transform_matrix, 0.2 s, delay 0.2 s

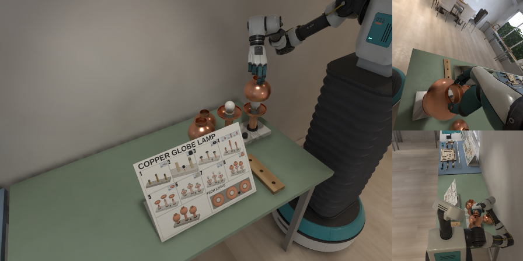R 408 -262 318, 0 0 -100, 55 84 0, 47, tips 14 12 124, 23 74 126, 6 75 125, -10 43 56, -22 42 51. Base. Camera 1137 466 857, -37 -68 -64, -86 51 -5
matrix: -0.837 0.547 -0.001 0.408 0.547 0.837 -0.001 -0.262 0.001 -0.001 -1.000 0.318; gripper: 0.047; thumb: 0.014 0.012 0.124; index: 0.023 0.074 0.126; middle: 0.006 0.075 0.125; ring: -0.010 0.043 0.056; little: -0.022 0.042 0.051
base: 0.000 0.000 0.000

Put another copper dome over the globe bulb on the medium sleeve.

matrix: -0.836 0.549 -0.003 0.407 0.549 0.836 0.002 -0.262 0.003 0.000 -1.000 0.313; gripper: 0.032; thumb: 0.015 0.031 0.122; index: 0.022 0.065 0.124; middle: 0.006 0.065 0.122; ring: -0.010 0.043 0.055
